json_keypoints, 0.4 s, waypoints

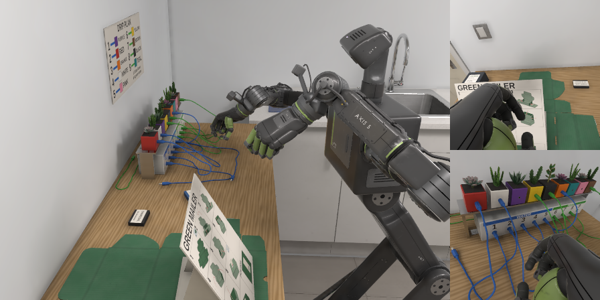R 454 -293 146, 36 23 -91, 54 -84 0, 9, tips 17 30 106, 18 64 108, 7 43 74, -10 40 66, -21 39 59. L 393 247 336, 11 -41 -90, -96 -27 0, 9, tips 17 -30 107, 18 -64 108, 6 -43 74, -10 -40 66, -21 -39 60. Base. Camera 587 1163 764, -10 -91 -41, -99 11 -1
{"right": {"points": [411.0, -320.3, 254.8, 446.1, -280.4, 146.3, 461.6, -304.8, 146.2], "thumb": [17.3, 30.0, 106.2], "index": [17.6, 64.4, 107.6], "middle": [6.5, 43.4, 74.0], "ring": [-9.6, 39.8, 65.9], "little": [-21.4, 39.3, 59.3]}, "left": {"points": [379.5, 296.8, 444.7, 379.1, 243.6, 336.2, 407.0, 251.3, 336.2], "thumb": [17.3, -30.1, 106.6], "index": [17.5, -64.4, 107.8], "middle": [6.5, -43.4, 74.0], "ring": [-9.9, -39.9, 65.9], "little": [-21.1, -38.7, 59.8]}, "base": [0.0, 0.0, 0.000]}

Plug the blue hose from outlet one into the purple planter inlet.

{"right": {"points": [463.0, -252.5, 206.8, 506.5, -222.0, 98.2, 515.6, -249.5, 98.0], "index": [17.5, 64.1, 107.6], "middle": [6.5, 43.5, 74.2], "ring": [-9.7, 39.7, 65.9], "little": [-21.6, 39.3, 59.8]}, "left": {"points": [380.1, 296.8, 444.5, 380.0, 243.8, 335.9, 407.6, 251.4, 336.0], "thumb": [16.9, -29.8, 106.9], "index": [17.7, -64.4, 108.1], "middle": [5.7, -43.1, 74.0], "ring": [-9.9, -39.9, 65.8], "little": [-20.9, -38.6, 59.9]}, "base": [-0.1, -0.1, 0.000]}
